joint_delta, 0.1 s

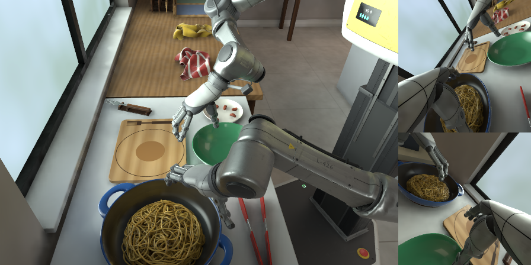R joints 39 47 -75 122 11 -80 87, 544 -140 138, 0 0 -100, 100 0 0, 104, tips 9 -10 133, 25 112 135, 7 113 135, -11 113 131. L joints 31 21 -27 95 52 -78 -27, 634 97 137, -1 0 -100, -39 92 1, 104, tips 6 36 117, 25 -138 116, 7 -139 116, -11 -139 112. Torso joints 815. Base. Camera 816 466 705, -31 -69 -65, -92 40 2

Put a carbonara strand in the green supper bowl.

R499500500500500500500500 L562476476358569538356500t500501498i500500500m500500500r500500500 B500500500
